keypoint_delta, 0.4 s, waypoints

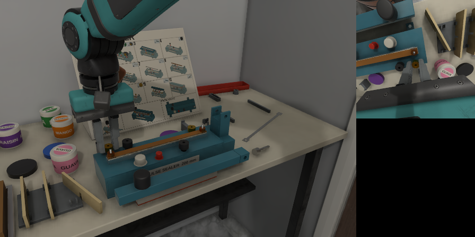R -143 307 492, 0 100 0, -87 0 -49, 18. Camera 379, 0 45 89, 100 0 0

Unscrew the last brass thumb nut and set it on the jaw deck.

R500508500508500505490500495
